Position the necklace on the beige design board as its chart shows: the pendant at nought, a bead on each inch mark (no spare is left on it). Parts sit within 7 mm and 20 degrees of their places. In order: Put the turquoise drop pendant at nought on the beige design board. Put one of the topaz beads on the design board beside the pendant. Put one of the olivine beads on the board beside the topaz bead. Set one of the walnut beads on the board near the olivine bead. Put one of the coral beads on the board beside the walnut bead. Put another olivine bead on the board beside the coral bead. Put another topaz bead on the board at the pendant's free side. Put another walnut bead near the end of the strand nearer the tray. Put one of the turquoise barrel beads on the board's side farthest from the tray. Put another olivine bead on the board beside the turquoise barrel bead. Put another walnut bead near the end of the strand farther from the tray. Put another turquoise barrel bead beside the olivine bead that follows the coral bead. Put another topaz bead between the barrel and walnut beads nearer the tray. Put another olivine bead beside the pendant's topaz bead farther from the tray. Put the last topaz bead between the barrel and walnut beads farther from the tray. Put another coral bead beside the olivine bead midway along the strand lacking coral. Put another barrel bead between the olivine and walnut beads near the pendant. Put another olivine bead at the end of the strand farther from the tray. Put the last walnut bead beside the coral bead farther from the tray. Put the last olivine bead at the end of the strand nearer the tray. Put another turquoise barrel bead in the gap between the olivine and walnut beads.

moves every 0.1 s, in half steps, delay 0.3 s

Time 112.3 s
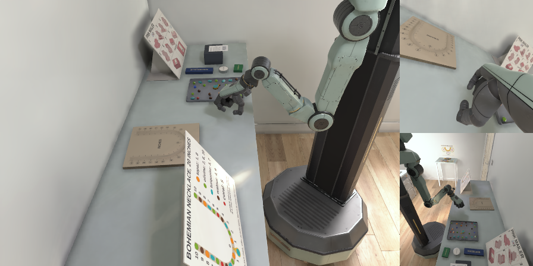C540 R516698516500600497414501551019t522530629i523584630m508553590r486548580e608698497

R490504610504520499500
R490504610504520499500
R490502610503520500500
R492502612503520500500
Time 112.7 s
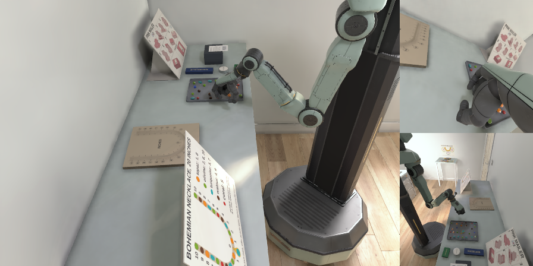C540 R513699541500600497423501564019t522530629i523584630m508553590r486548580e601697503

R492504612504520499500
R494504608504518499500
R495504596503516500500
R496502581503514500500
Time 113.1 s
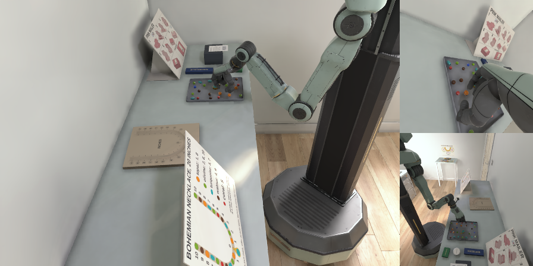C540 R512700565500600498434501575019t522530629i523584630m508553590r486548580e594695511

R496500558503510500500
R497500535503506500500
R498500517503504500500
hold
